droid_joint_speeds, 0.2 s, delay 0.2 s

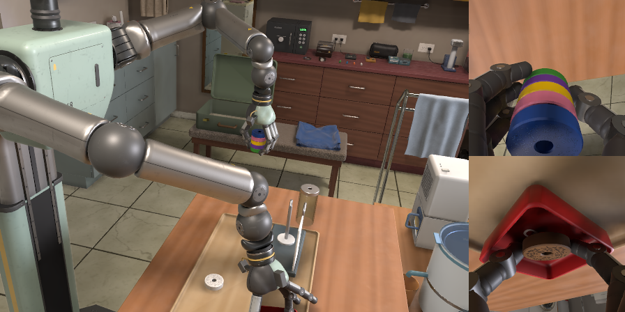R joints 85 9 -116 54 -60 -13 79, 726 -155 27, 36 -20 -91, 50 86 0, 43, tips 0 -31 144, 23 93 137, 0 29 146, -23 104 128. L joints 120 56 -125 105 -76 13 127, 508 359 196, 0 0 -100, -99 15 0, 41, tips 0 28 145, 23 -23 146, 0 -30 147, -23 -21 145. Torso joints 817. Base. Camera 830 -825 760, -29 85 -44, 94 35 6

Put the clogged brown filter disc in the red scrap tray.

[0.15, 0.09, 0.09, 0.21, -0.16, -0.02, 0.07, 0.53, 0.000, -0.053, -0.001, 0.000, 0.023, -0.021, 0.000, 0.050, 0.002, 0.000, 0.000, 0.000, 0.01, 0.01, 0.00, 0.02, 0.00, -0.01, 0.01, 0.79, 0.000, 0.000, 0.000, 0.000, 0.000, 0.000, 0.000, 0.000, 0.000, 0.000, 0.000, 0.000, 0.000, 0.000, 0.000, 0.00]
